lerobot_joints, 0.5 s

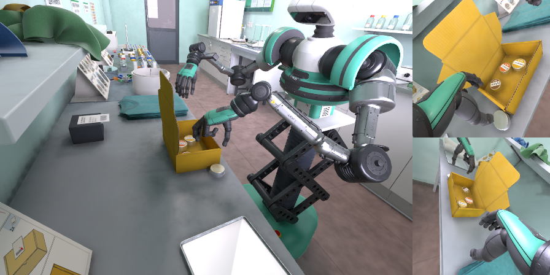R joints 28 48 -3 112 77 -83 -27, 489 -254 931, 5 7 -100, 61 78 9, 62, tips 15 8 124, 21 85 126, 4 85 125, -13 86 122, -27 88 109. L joints 35 37 -26 121 40 -79 14, 510 127 903, 9 -4 -99, -88 47 -10, 73, tips 15 -2 124, 24 -90 125, 7 -91 126, -10 -40 66, -21 -39 60. Torso joints 224. Base. Camera 733 662 1244, -31 -81 -50, -95 32 7
{"right_j1.pos": 27.6, "right_j2.pos": 48.4, "right_j3.pos": -2.8, "right_j4.pos": 111.6, "right_j5.pos": 77.1, "right_j6.pos": -83.0, "right_j7.pos": -26.9, "right_grip.pos": 65, "right_thumb_x.pos": 14.8, "right_thumb_y.pos": 8.2, "right_thumb_z.pos": 124.5, "right_index_x.pos": 21.3, "right_index_y.pos": 85.1, "right_index_z.pos": 125.9, "right_middle_x.pos": 4.5, "right_middle_y.pos": 85.5, "right_middle_z.pos": 125.4, "right_ring_x.pos": -12.7, "right_ring_y.pos": 85.9, "right_ring_z.pos": 121.6, "right_little_x.pos": -27.3, "right_little_y.pos": 87.8, "right_little_z.pos": 109.0, "left_j1.pos": 35.0, "left_j2.pos": 37.0, "left_j3.pos": -25.9, "left_j4.pos": 120.5, "left_j5.pos": 40.4, "left_j6.pos": -79.0, "left_j7.pos": 14.4, "left_grip.pos": 76, "left_thumb_x.pos": 15.3, "left_thumb_y.pos": -2.4, "left_thumb_z.pos": 124.4, "left_index_x.pos": 23.7, "left_index_y.pos": -90.4, "left_index_z.pos": 125.5, "left_middle_x.pos": 6.5, "left_middle_y.pos": -90.8, "left_middle_z.pos": 125.5, "left_ring_x.pos": -9.9, "left_ring_y.pos": -40.0, "left_ring_z.pos": 66.1, "left_little_x.pos": -21.2, "left_little_y.pos": -39.4, "left_little_z.pos": 59.7, "t1.pos": 224.0, "forward.pos": 0.0, "left.pos": 0.0, "turn_left.pos": 0.0}

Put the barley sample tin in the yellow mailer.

{"right_j1.pos": 27.6, "right_j2.pos": 48.4, "right_j3.pos": -2.8, "right_j4.pos": 111.6, "right_j5.pos": 77.1, "right_j6.pos": -83.0, "right_j7.pos": -26.9, "right_grip.pos": 65, "right_thumb_x.pos": 15.0, "right_thumb_y.pos": 8.7, "right_thumb_z.pos": 124.5, "right_index_x.pos": 21.2, "right_index_y.pos": 85.3, "right_index_z.pos": 125.9, "right_middle_x.pos": 4.5, "right_middle_y.pos": 85.7, "right_middle_z.pos": 125.4, "right_ring_x.pos": -12.7, "right_ring_y.pos": 86.1, "right_ring_z.pos": 121.6, "right_little_x.pos": -27.3, "right_little_y.pos": 87.9, "right_little_z.pos": 108.9, "left_j1.pos": 31.0, "left_j2.pos": 35.6, "left_j3.pos": -27.2, "left_j4.pos": 125.9, "left_j5.pos": 24.0, "left_j6.pos": -86.7, "left_j7.pos": 33.5, "left_grip.pos": 76, "left_thumb_x.pos": 15.4, "left_thumb_y.pos": -2.5, "left_thumb_z.pos": 124.5, "left_index_x.pos": 23.7, "left_index_y.pos": -90.6, "left_index_z.pos": 125.5, "left_middle_x.pos": 6.5, "left_middle_y.pos": -91.2, "left_middle_z.pos": 125.4, "left_ring_x.pos": -10.0, "left_ring_y.pos": -40.6, "left_ring_z.pos": 66.1, "left_little_x.pos": -21.0, "left_little_y.pos": -39.5, "left_little_z.pos": 59.8, "t1.pos": 224.0, "forward.pos": 0.0, "left.pos": 0.1, "turn_left.pos": 0.0}
